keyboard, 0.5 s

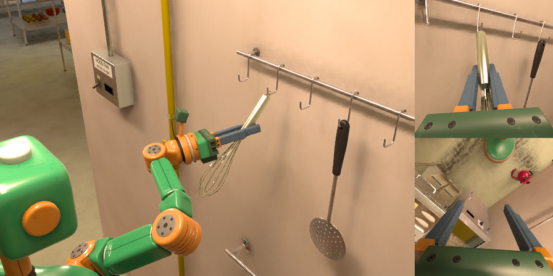R -43 599 282, 0 100 0, 15 0 99, 80. L 94 469 903, 94 -16 30, 27 -20 -94, 18. Camera 1954, -1 48 88, 100 2 0

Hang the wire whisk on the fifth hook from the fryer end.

L> d24 f12 w14 i10 q1 l15 x18
